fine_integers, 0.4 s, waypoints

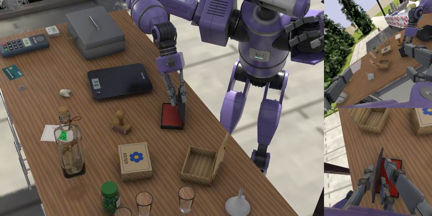R 502 -220 1110, 41 40 -82, 27 -91 -31, 23. L 397 149 1385, 67 -69 -28, -74 -57 -36, 128. Camera 1753 158 2231, -70 -25 -67, -35 94 1
50219,-22007,111026,-26739,-2770,-6579,2254,39658,14875,138541,19388,-13056,17096,12800

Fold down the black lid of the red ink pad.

50226,-22204,111230,-26816,-2807,-6593,3200,39660,14875,138541,19388,-13056,17097,12800
